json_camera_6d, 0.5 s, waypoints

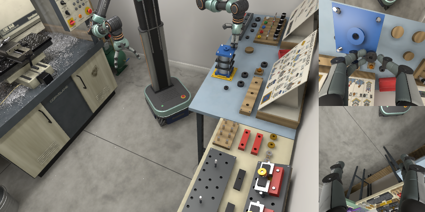R -195 -273 1323, 22 72 66, 89 -42 16, 126, tips 0 -75 146, 12 74 147, -12 74 147. L 471 -385 1354, 15 66 74, 36 -73 58, 24, tips 0 21 145, 12 -21 146, -12 -20 146. Base. Camera 1866, -15 -66 -74
{"right": {"position": [-0.195, -0.273, 1.323], "rotation": [-0.390, -0.558, 0.732, 0.895, -0.417, 0.158], "gripper": 0.126, "thumb": [0.000, -0.075, 0.146], "index": [0.012, 0.074, 0.147], "middle": [-0.012, 0.074, 0.147]}, "left": {"position": [0.471, -0.385, 1.354], "rotation": [-0.922, -0.178, 0.344, 0.357, -0.734, 0.578], "gripper": 0.024, "thumb": [0.000, 0.021, 0.145], "index": [0.012, -0.021, 0.146], "middle": [-0.012, -0.020, 0.146]}, "base": [0.000, 0.000, 0.000]}

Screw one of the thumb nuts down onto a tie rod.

{"right": {"position": [-0.195, -0.273, 1.323], "rotation": [-0.390, -0.558, 0.733, 0.895, -0.417, 0.158], "gripper": 0.126, "thumb": [0.000, -0.075, 0.146], "index": [0.012, 0.074, 0.147], "middle": [-0.012, 0.074, 0.147]}, "left": {"position": [0.468, -0.385, 1.353], "rotation": [-0.724, 0.582, -0.369, -0.673, -0.482, 0.561], "gripper": 0.026, "thumb": [0.000, 0.022, 0.145], "index": [0.012, -0.022, 0.146], "middle": [-0.012, -0.021, 0.146]}, "base": [0.000, 0.000, 0.000]}
